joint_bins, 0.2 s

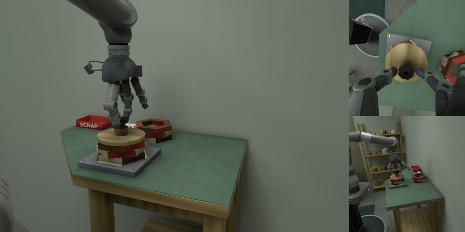R joints 19 2 39 104 -27 88 -32, 478 140 135, 0 0 -100, 90 43 0, 47, tips 0 -36 175, 30 124 157, 0 34 178, -30 125 157. Torso joints 588. Camera -17 -447 336, 76 60 -25, 62 -78 1

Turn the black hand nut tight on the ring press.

128 128 128 128 128 129 53 77 128 128 128 128 128 128 128 128 128 128 128 128 128
